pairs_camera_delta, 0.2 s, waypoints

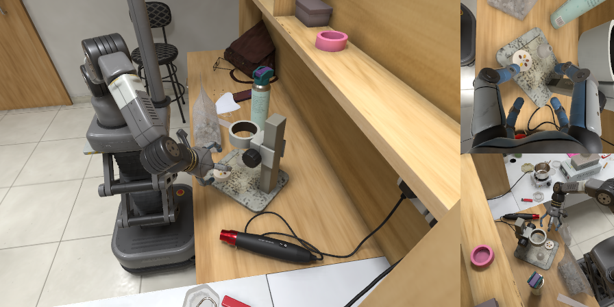R -44 33 754, 45 13 88, 86 21 -47, 73, tips 0 -44 123, 44 0 123, 0 43 123, -43 0 123. Camera 674, -2 -73 -68

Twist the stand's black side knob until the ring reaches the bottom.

position x=+19 y=-1 z=-29 rotation rx=+12.6 ry=+6.4 rz=+7.8 grip=+1 thumb thumb_x=+0 thumb_y=+0 thumb_z=+0 index index_x=+0 index_y=+0 index_z=+0 middle middle_x=+0 middle_y=+1 middle_z=+0 ring ring_x=+0 ring_y=+0 ring_z=+0
